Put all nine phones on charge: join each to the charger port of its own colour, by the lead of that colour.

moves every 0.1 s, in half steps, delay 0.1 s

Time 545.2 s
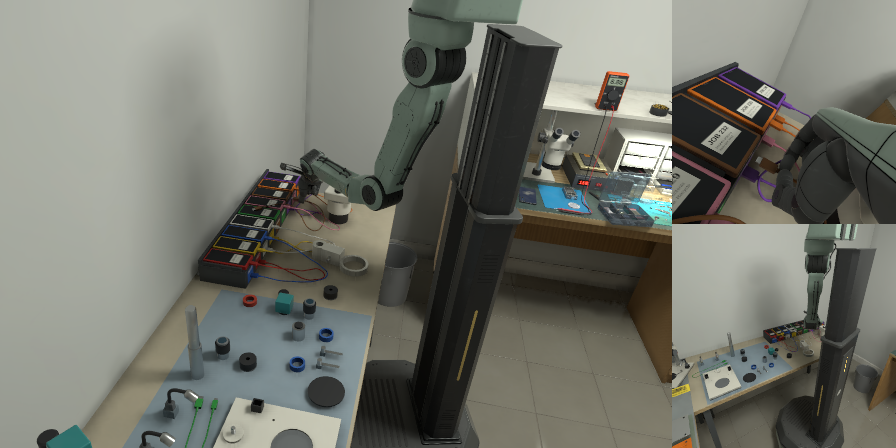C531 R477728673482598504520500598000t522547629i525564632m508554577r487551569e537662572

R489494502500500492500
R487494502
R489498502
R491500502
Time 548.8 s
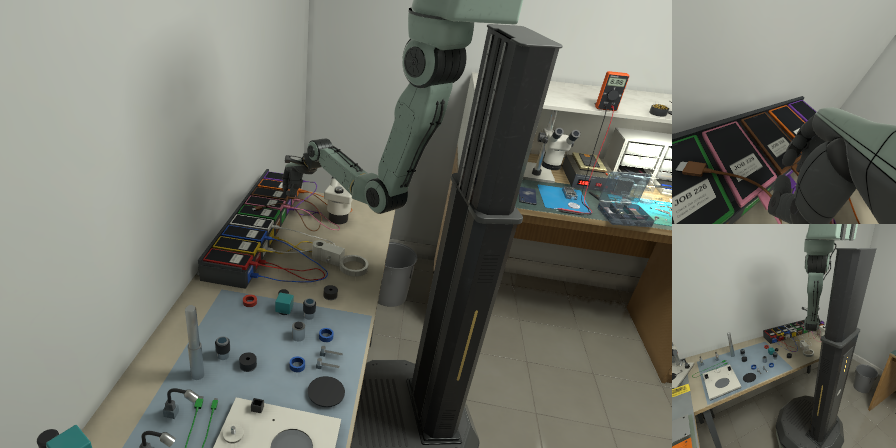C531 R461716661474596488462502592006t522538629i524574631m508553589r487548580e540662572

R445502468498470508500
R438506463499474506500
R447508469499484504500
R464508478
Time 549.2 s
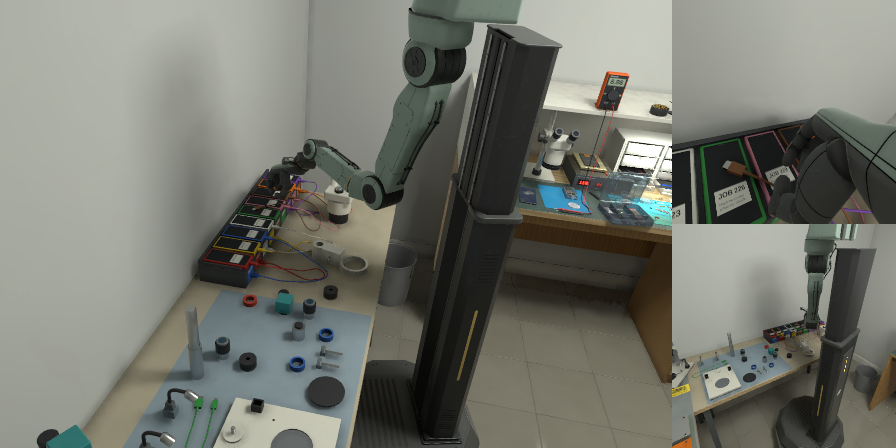C531 R449717654473594481443500582006t522538629i524574631m508553589r487548580e536661574

R484504489498500502500
R497500495
hold
hold
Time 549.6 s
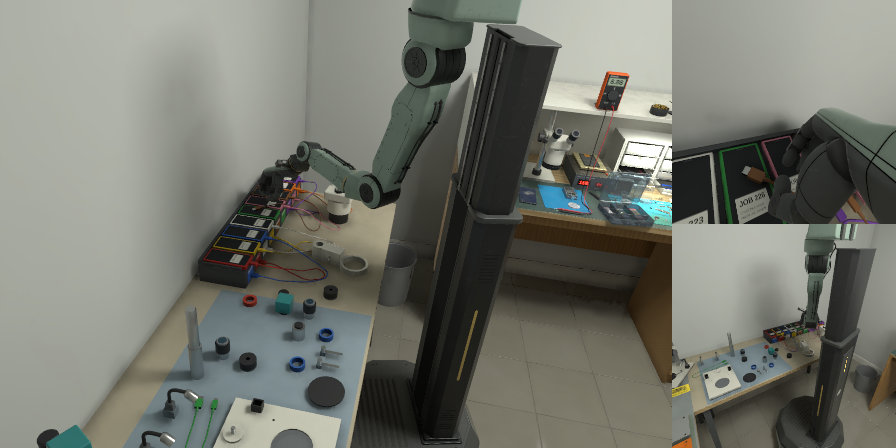C531 R446717652473594480442501581006t522538629i524574631m508553589r487548580e536661574

R491512492
R484524487502500500500
R486528487
R491528492
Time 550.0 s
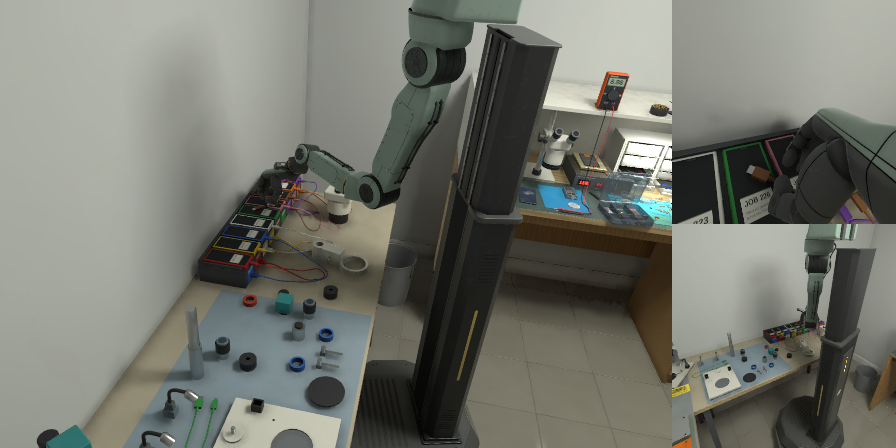C531 R444721650473594481442500581006t522538629i524574631m508553589r487548580e535661573

R495524497
R498520500
R500512500
hold
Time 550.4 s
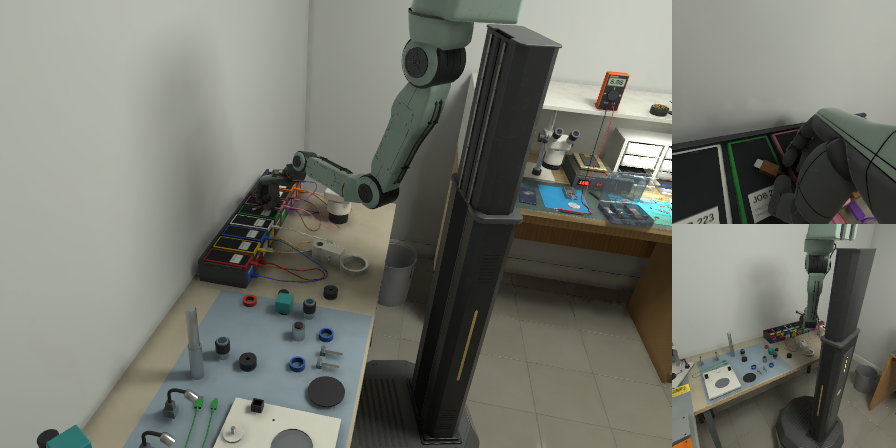C531 R443725650472594481442500581006t523539628i524574631m508553589r487548580e534661574

hold
Rt499504500i500496499
Rt499506500i500495499
Ri501495500
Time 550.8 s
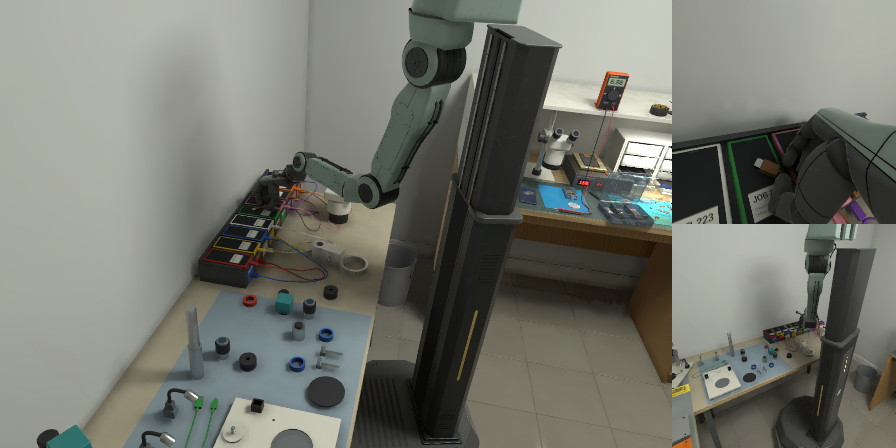C531 R443725650472594481442500581001t522542628i524571630m508553589r487548580e535661574

Ri501496500
Rt500499500i500499499
Rt500501499i500497498m500500498r500500498
Rt501503498i501495497m500500496r500500496
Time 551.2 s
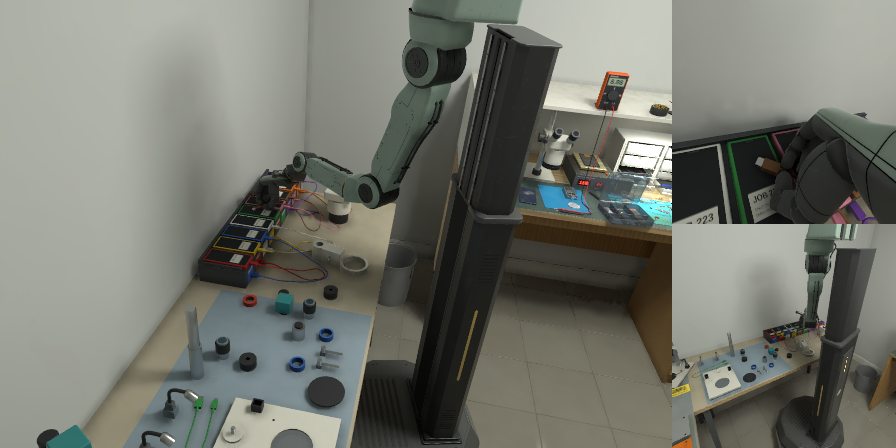C531 R443725650472594481442500581000t522543628i524570631m508553589r487549579e534661574

hold
Rt500505498i501494497m500500496r500500496
Rt500505498m500500496r500500497
Rm500500496r500500497
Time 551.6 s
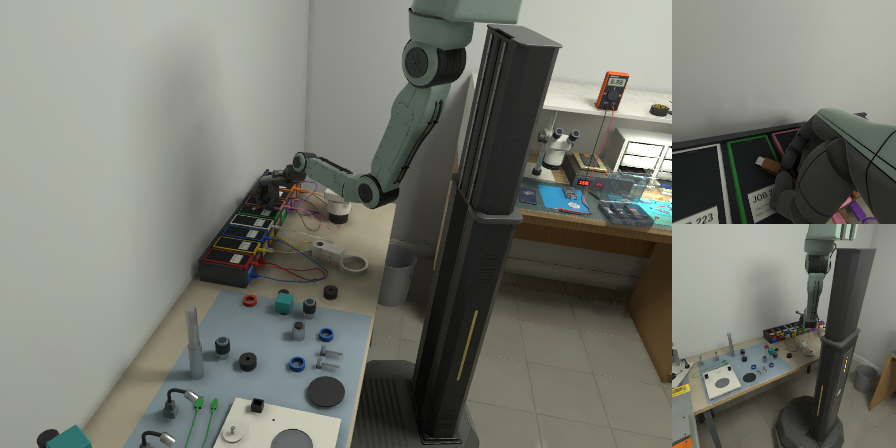C531 R443725650472594481442500581000t522543628i524570631m508553583r487549574e534661574

Rm500500496r500501497
hold
Rt500502499i500497499m500500499r500500499
Rt499500500i500499500m500500502r500499502
Rt500499500i500501500
hold
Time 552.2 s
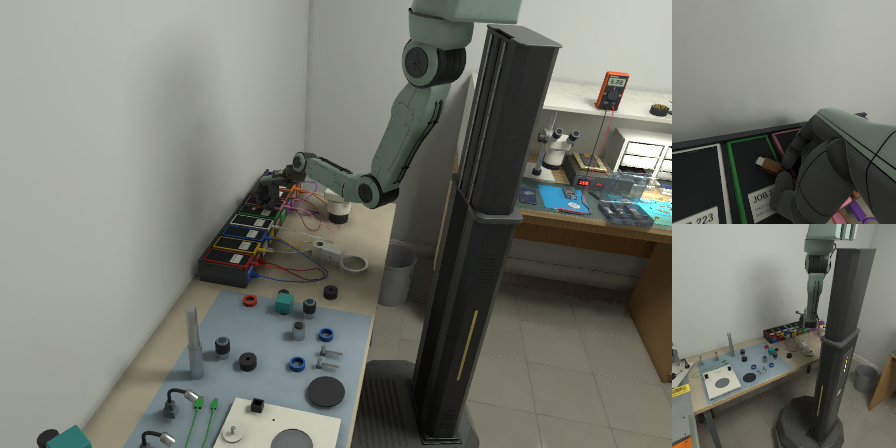C531 R443725650472594481442500581000t522542628i524570631m508553581r487549572e534661574

hold
R502500498
R504498501
R504500503
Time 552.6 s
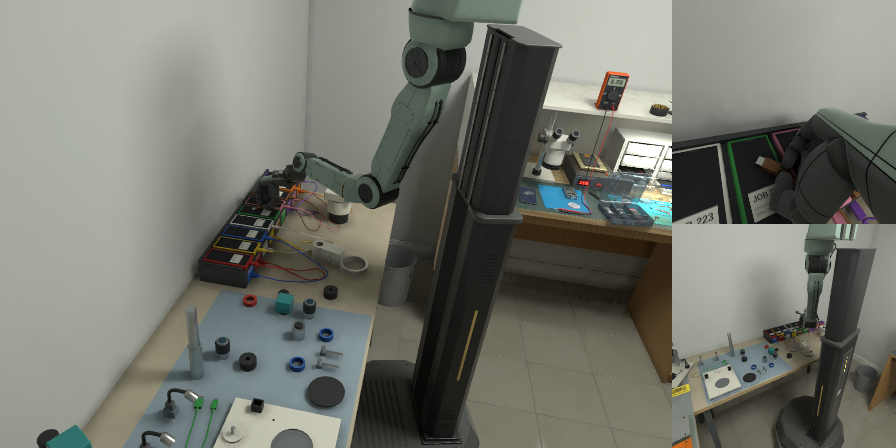C531 R443726649473594481442500581001t522542628i524571630m508553582r487548573e535661573

R502502502t500501500m500500501r500500501
R502502500m500500503r500500502
Rr500500502
Rt500500501
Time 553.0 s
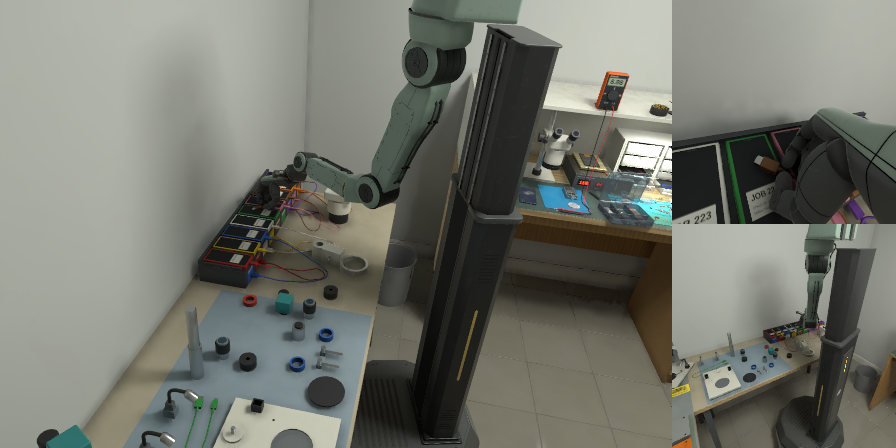C531 R444726650472594481442500581000t523543628i524571630m508553584r487548575e535661574

hold
Rt499500501i500499500m500499505r500500505
Rt499504501i500495500
Rr500500503
Ri501495500
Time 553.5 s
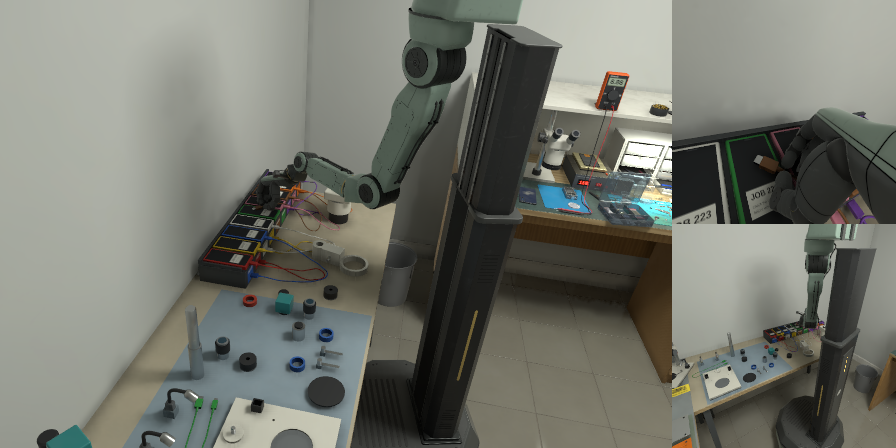C531 R444725650473594481442500581000t522545628i524568631m508552589r487548580e535661573

Rt500503500i501495500
Rt500503500
Rt500500499i500499499
Rt500503498i500496497m500500498r500500498
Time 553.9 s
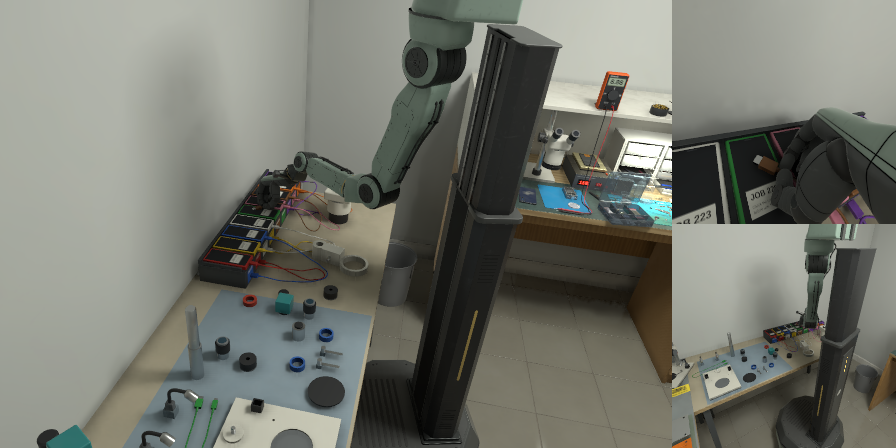C531 R444725650472594481442500581000t523547629i525565631m508552589r487548580e535661573

Rt500504498m500500496r500500496
hold
Ri501495498m500500496r500500496
Rt500505498m500500496r500500497
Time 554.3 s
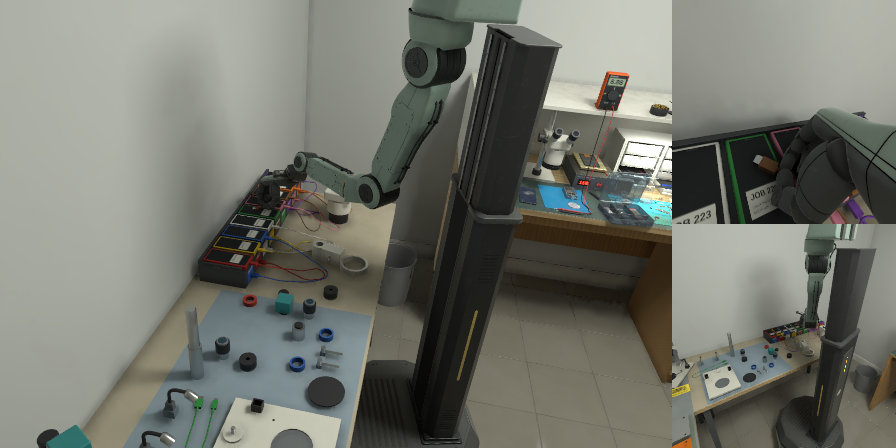C531 R444725650473594481442500581000t523547628i525565630m508552586r487548576e535661573

Rt500506498m500500496r500500497
R500500500i501494497m500500496r500501497
R500488500t501507497i501493496m500500496r500501497
R505478497500502500500t501506497i501494497m500500496r500501497
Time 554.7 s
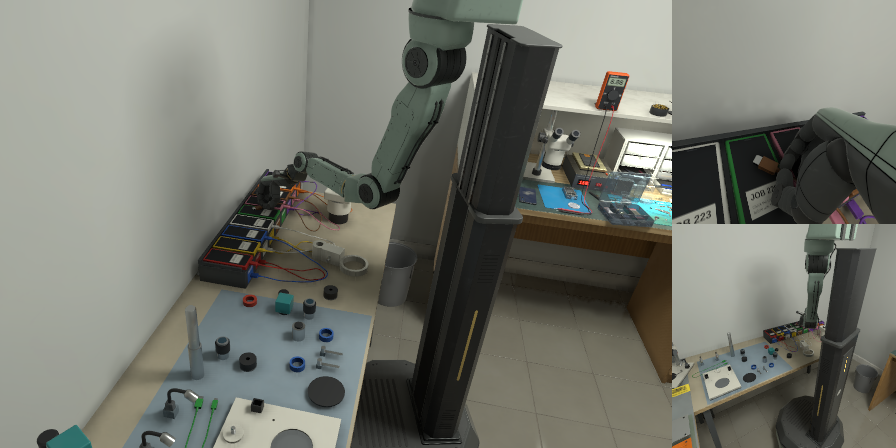C531 R444725650473594481442500581000t522547629i525564631m508552580r487549572e535661573

R522478490500512500500t501504498i501496498m500501497r500501497
R542488484500524500500r500501498
R557494479500530498500m500501500
R564496476501534496500r500501500
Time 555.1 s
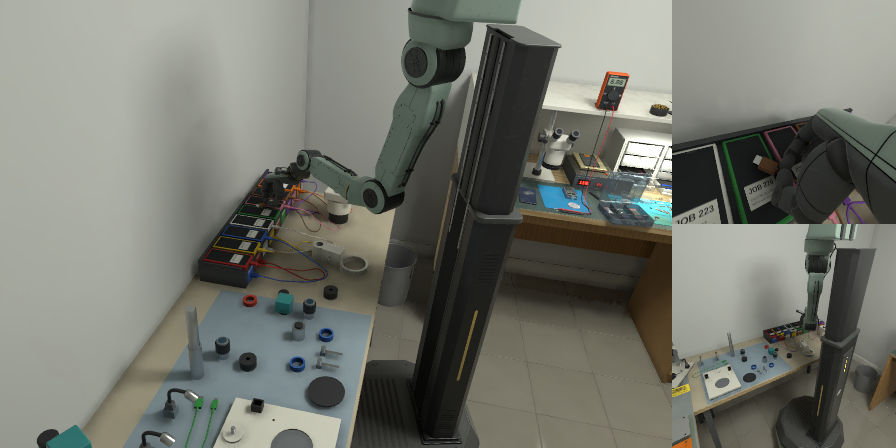C531 R450721648471594484453500588000t522547629i525564631m508553577r487550569e542664565

R566498475501536496500t501505497i501495497m500501500
R566500475501536496500t501506497i501494497m500501499r500501499
R566500475501536496500t501507496i501493496
R566498477501538496500t501508496
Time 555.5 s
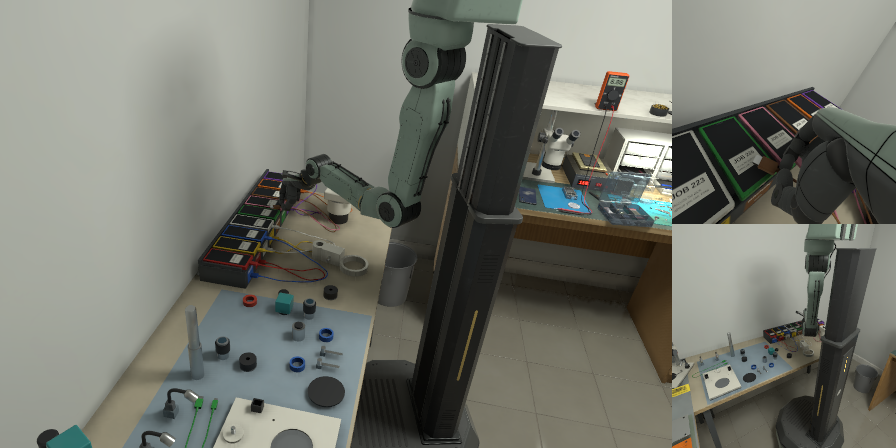C531 R465721642470595493478500598000t522547629i525564631m508554577r487551568e552666553

R566498477501538496500
R566500475499536496500
R573504472499534496500
R575510472501530496500
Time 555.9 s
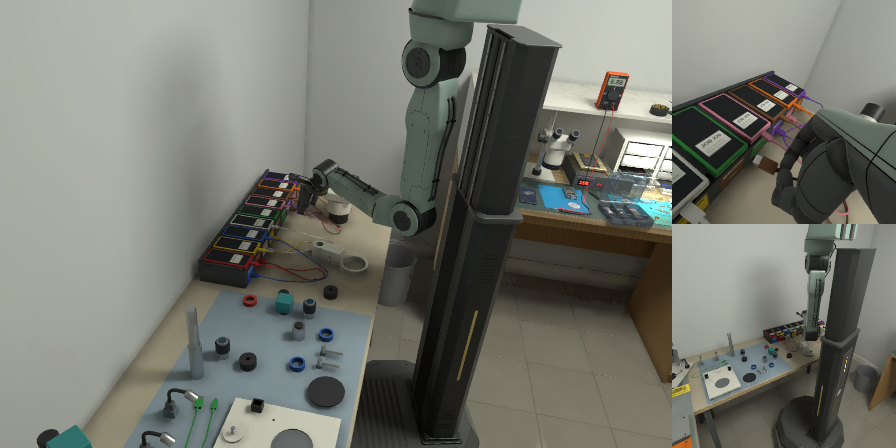C531 R480720637471596502506500600000t522547629i525564631m508554576r487552568e561665544

R549526477500518498500
R515542487
R473548501t501506497m500500499
R440548512t501504498i501496498
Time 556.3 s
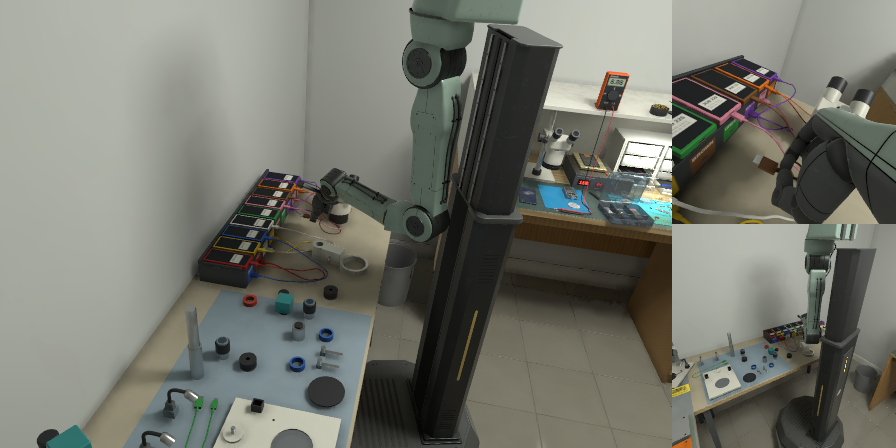C531 R488727633472596505518500598000t522547629i525564631m508554576r487552568e563665542

R429546516m500500501
R434542513
R451534509t501505497i501495497
R471526504500500500500t501506497i501494497m500500499
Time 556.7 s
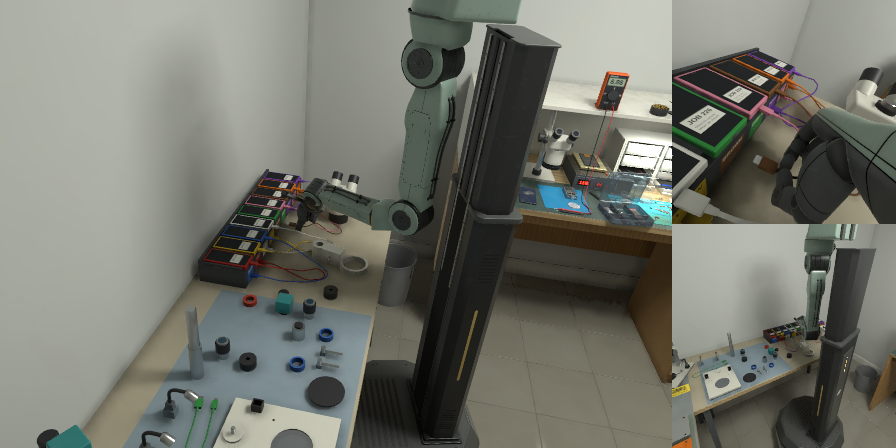C531 R475736636473596505517500598000t523547629i525564631m508554577r487552568e555666549

R487514502t501507496i501493496
Rt501506497i501494497
R500500500t500504498i500496498
Rm500499501r500500501
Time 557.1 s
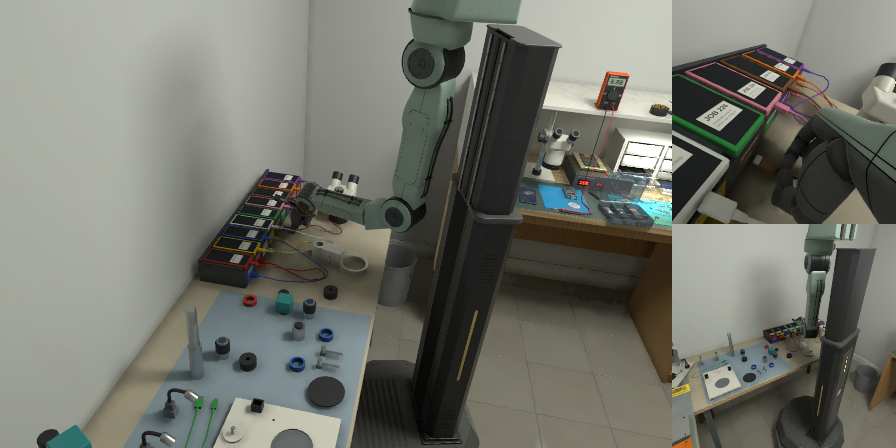C531 R471740637473596505518500598000t522547629i525564631m508554576r487552568e551666552

Rm500499502
R496500499499502496500r500499502
R490500500500504492500m500500502
R487500502499504494500
